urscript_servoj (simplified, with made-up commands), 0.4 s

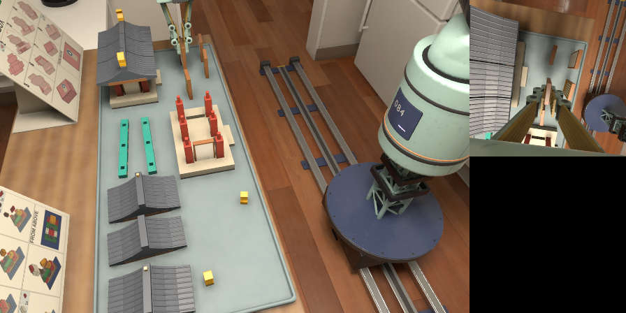R joints 28 44 98 0 38 61, 752 -376 132, 1 0 -100, -100 -2 -1, 11. Torso joints 151. Camera 820 652 771, -15 -63 -76, -97 23 0
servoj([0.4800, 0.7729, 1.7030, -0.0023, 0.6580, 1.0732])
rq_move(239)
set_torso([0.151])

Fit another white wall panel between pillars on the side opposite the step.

servoj([0.4468, 0.6938, 1.6940, -0.0018, 0.7528, 1.1058])
rq_move(255)
